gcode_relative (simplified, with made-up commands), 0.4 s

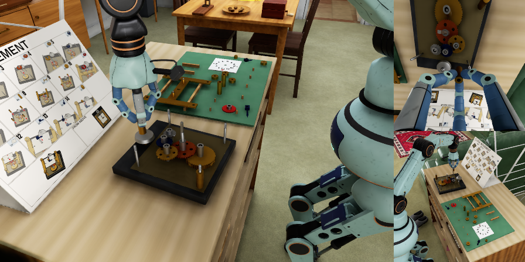R 515 341 145, -1 0 -100, 44 90 0, 10, tips 0 -13 146, 10 5 146, -12 7 145. Base. Camera 240 786 500, 25 -75 -61, -95 -31 -1

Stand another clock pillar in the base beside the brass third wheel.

G91 G1 X6.6 Y23.6 Z-5.7 A-0.1 B0.1 C1.8 S0.0
